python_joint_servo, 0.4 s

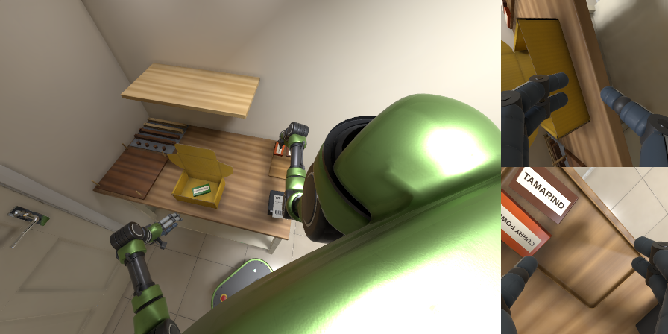R joints 45 16 83 18 -69 130, 468 -601 105, -11 -16 -98, -99 2 11, 100, tips 0 -59 145, 12 58 146, -12 58 146. L joints -3 0 91 11 -84 -79, 504 74 71, 18 -77 -61, -2 62 -79, 33, tips 0 26 146, 12 -25 147, -12 -25 147. Torso joints 775. Base. Head -37 56. Camera 90 -45 919, 44 -34 -83, -61 -79 0
right.servo_j([0.786, 0.276, 1.451, 0.321, -1.207, 2.269])
right.gripper.move(0.100)
right.move_thumb(0.000, -0.059, 0.145)
right.move_index(0.012, 0.058, 0.146)
right.move_middle(-0.012, 0.058, 0.146)
left.servo_j([-0.046, 0.005, 1.594, 0.189, -1.463, -1.383])
left.gripper.move(0.033)
left.move_thumb(0.000, 0.026, 0.146)
left.move_index(0.012, -0.025, 0.147)
left.move_middle(-0.012, -0.025, 0.147)
torso.move(0.775)
base.move(0.000, 0.000, 0.000)
head.move(-0.652, 0.982)

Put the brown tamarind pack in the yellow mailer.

right.servo_j([0.886, 0.383, 1.247, 0.369, -1.064, 2.482])
right.gripper.move(0.101)
